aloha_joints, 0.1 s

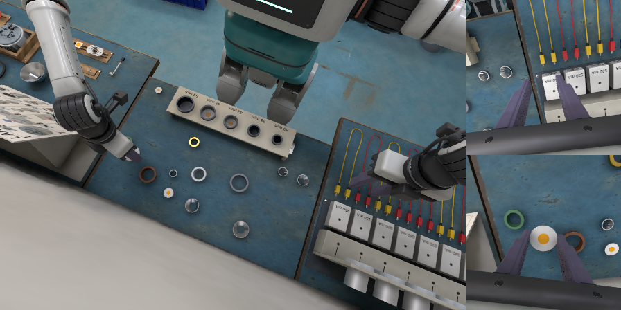R joints 99 38 -112 83 -81 75 -124, 536 -240 61, 1 -1 -100, 25 97 0, 47. L joints 122 78 -114 114 -81 94 -145, 381 385 163, 0 0 -100, 1 100 0, 45. Torso joints 336. Base. Camera 600 97 720, -27 -8 -96, -41 91 4
[2.124, 1.361, -1.984, 1.995, -1.422, 1.641, -2.534, 0.35, 1.729, 0.665, -1.950, 1.441, -1.419, 1.308, -2.158, 0.37, 0.336, 0.000, 0.000, 0.000]

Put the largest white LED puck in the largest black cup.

[2.127, 1.361, -1.983, 1.995, -1.420, 1.645, -2.534, 0.35, 1.800, 0.736, -1.983, 1.675, -1.424, 1.305, -2.008, 0.32, 0.334, 0.000, 0.000, 0.000]
